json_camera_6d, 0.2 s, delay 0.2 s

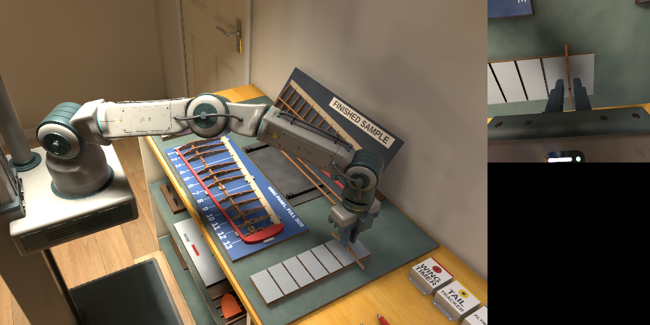R 257 189 958, 2 78 63, 88 -31 35, 15. Base. Camera 801, 2 -79 -62
{"arm": {"position": [0.257, 0.189, 0.958], "rotation": [-0.470, -0.547, 0.693, 0.883, -0.312, 0.352], "gripper": 0.015}, "base": [0.000, 0.000, 0.000]}

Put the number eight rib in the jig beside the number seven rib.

{"arm": {"position": [0.260, 0.204, 0.960], "rotation": [-0.471, -0.547, 0.692, 0.882, -0.313, 0.353], "gripper": 0.015}, "base": [0.000, 0.000, 0.000]}
